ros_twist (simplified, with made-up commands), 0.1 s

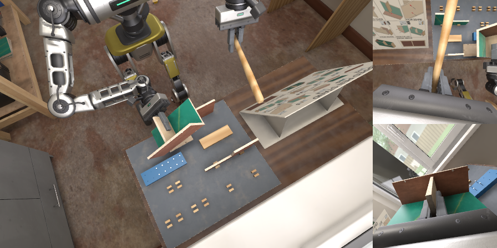R 505 -82 160, 100 0 -2, -1 -80 -60, 7. L 424 227 314, 31 -8 -95, -26 -97 0, 12. Base. Camera 752 -87 806, -33 11 -94, 47 88 -6

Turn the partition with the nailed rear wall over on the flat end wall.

right_twist: {linear: {x: -0.005, y: -0.002, z: -0.003}, angular: {x: -1.20, y: -0.02, z: 0.03}}
right_gripper: {position: 0.000}
left_twist: {linear: {x: 0.000, y: 0.000, z: 0.000}, angular: {x: 0.00, y: 0.00, z: 0.00}}
left_gripper: {position: 0.000}
cmd_vel: {linear: {x: 0.000, y: 0.000}, angular: {z: 0.00}}
